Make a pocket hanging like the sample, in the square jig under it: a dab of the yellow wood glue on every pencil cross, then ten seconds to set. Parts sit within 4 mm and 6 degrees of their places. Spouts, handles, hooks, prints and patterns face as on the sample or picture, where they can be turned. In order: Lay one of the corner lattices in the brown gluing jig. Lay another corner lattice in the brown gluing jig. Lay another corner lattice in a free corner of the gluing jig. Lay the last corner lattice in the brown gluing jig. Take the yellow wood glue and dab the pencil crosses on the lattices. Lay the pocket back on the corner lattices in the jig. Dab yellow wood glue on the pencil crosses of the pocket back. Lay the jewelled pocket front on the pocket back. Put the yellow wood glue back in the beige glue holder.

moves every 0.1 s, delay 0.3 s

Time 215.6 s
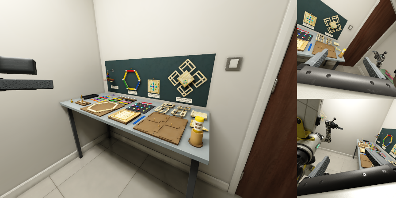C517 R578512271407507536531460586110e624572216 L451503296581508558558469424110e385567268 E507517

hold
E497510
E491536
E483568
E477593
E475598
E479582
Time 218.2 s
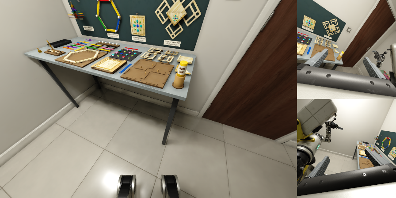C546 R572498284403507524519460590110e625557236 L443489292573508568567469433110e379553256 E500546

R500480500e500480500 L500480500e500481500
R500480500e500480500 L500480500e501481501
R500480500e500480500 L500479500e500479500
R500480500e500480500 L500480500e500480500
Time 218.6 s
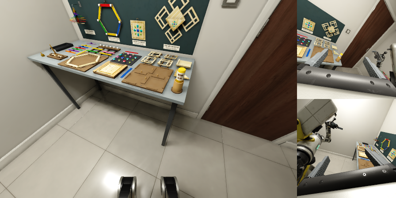C546 R572498284403507524519460590110e625557236 L443489292573508568567469433110e379553256 E500546

R500480500e500480500 L500481500e501481500
R500480500e500480500 L500480500e501481500
R500481500e499481500 L500480500e501481501
R500484500e498484499 L500484500e503485502
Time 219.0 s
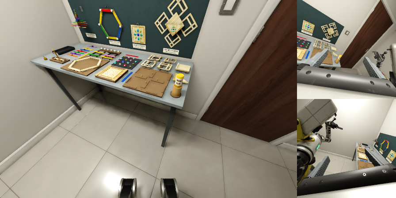C546 R572498284403507524519460590110e625557236 L443489292573508568567469433110e379553256 E500546

R500490500e498489499 L500490500e504491502
R500496500
L500499500
hold
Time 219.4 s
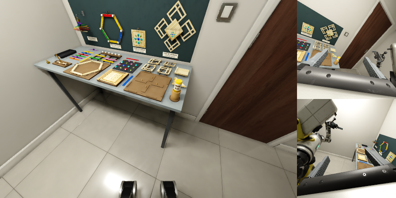C546 R572499284403507524519460590110e624558236 L443490292573508568567469433110e380554256 E500546

hold
hold
B501500501
B505500507
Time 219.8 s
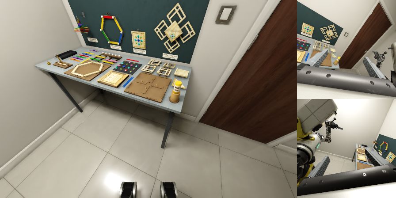C546 R572500284403507524519460590110e624559236 L443491293573508568567469433110e380555256 E500546

B512500517
B521501529
R499500502 B530501541
L499500501 B538502551
R499500502 B544502560
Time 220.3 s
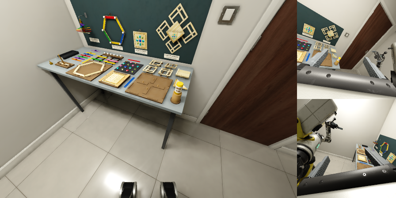C546 R572500284403507524519460590110e624559236 L443491292573508568567469433110e380555257 E500546

B549503567
B553503573
B556504578
B557504580
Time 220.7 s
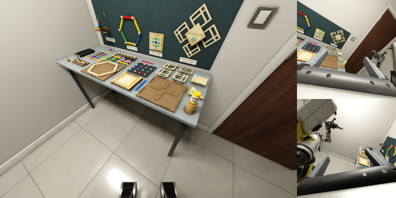C546 R571500284403507524519460590110e624559236 L442490292573508568567469433110e380555256 E500546

L499500500 B558505580
B557504578
B554504575
B550503570
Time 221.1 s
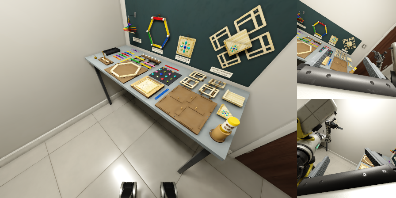C546 R571500284403507524519460590110e623559243 L442490292573508568567469433110e379555256 E500546

B546503563
B540502555
B533502546
L500500499 B525501535
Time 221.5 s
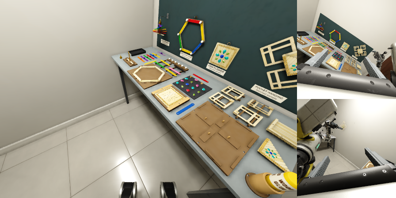C546 R571500284403507524519460590110e624559236 L442490292573508568567469433110e380555256 E500546

B516501523
B508500511
R501500498 L501499499 B502500500
R501500498 B501500490
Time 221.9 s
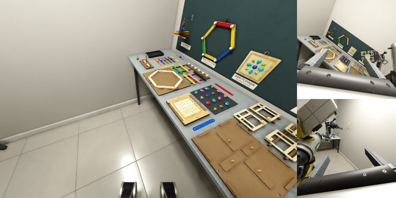C546 R571500284403507524519460590110e624559236 L442491292573508568567469433110e380555256 E500546

L501500500 B503500481
B506499473
R501500501 B508499465
R501500500 B509500457
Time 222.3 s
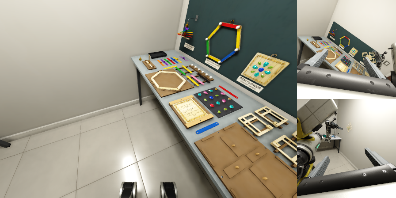C546 R572500284403507524519460590110e624559236 L443490293573508568567469432110e380555256 E500546

L501500500 B510500449
B511500443
R501500500 B513499437
B514499431
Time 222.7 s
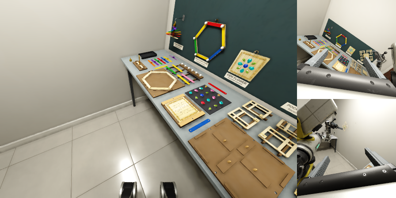C546 R572500284403507524519460590110e624559234 L443491293573508568567469433110e381555259 E500546

B514499426
B515499422
R500500499 L500499500 B516499419
B516499417
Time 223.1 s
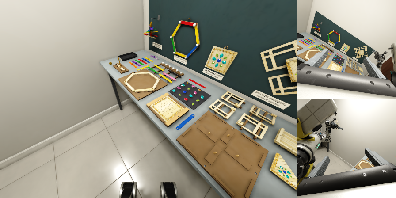C546 R572500284403507524519460590110e624559236 L443491293573508568567469433110e380555256 E500546

B516498416
B516498416
L501500500 B516499417
R500500500 B516499419
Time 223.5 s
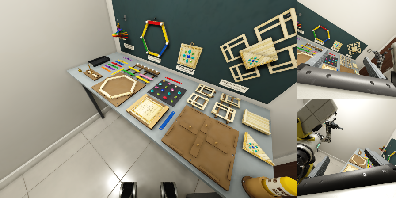C546 R572500284403507524519460590110e624559236 L443490293573508568567469433110e380555256 E500546

B516499421
B515499424
B513499429
B512499435
